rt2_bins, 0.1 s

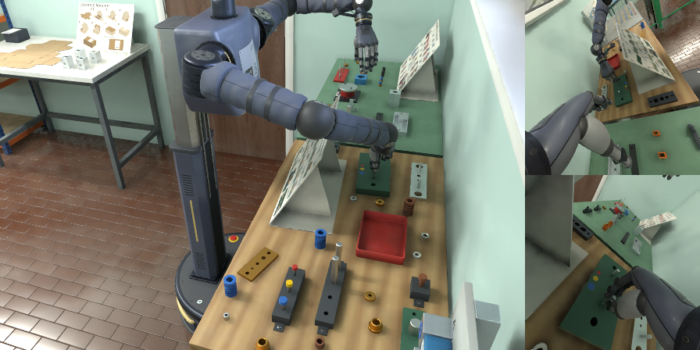R 531 44 870, 1 5 -100, -6 100 5, 1, tips 15 39 125, 24 55 126, 6 55 126, -10 42 58, -22 41 53. L 418 400 1093, 0 0 -100, -33 94 0, 96, tips 15 12 123, 21 -106 124, 4 -106 125, -13 -107 122, -28 -104 102. Base. Camera 563 -1204 1672, -27 78 -56, 95 30 -4

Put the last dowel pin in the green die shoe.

0 128 128 126 128 128 128 255 128 128 128 128 128 128 128 128 128 128 128 128 128 128 128 128 128 128 128 128 128 0 128 128 128 128 128 128 128 128 128 128 128 128 128 128 128 128 128 128
